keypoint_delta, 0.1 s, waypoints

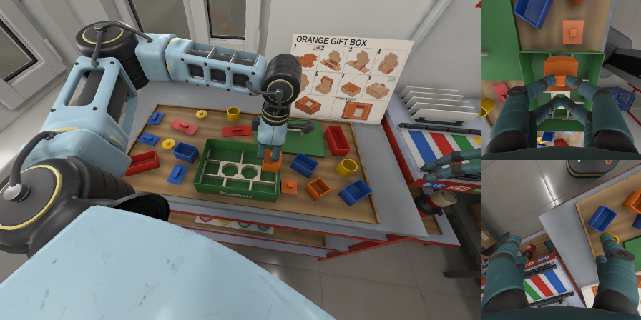R 481 344 168, 0 100 0, -84 0 54, 112, tips 19 -66 131, 19 66 131, -19 66 131, -19 -66 131. L 75 406 299, 0 100 0, -14 0 -99, 10, tips 19 13 130, 19 -14 131, -19 -5 128, -19 6 128. Base. Head 33 56. Camera 552, 0 83 56, 100 0 0

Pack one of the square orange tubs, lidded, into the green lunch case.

R500500500501500500501500500 L500506501501501509498501489t500487494i500522489m500512494r500488494 B500500500 E499500
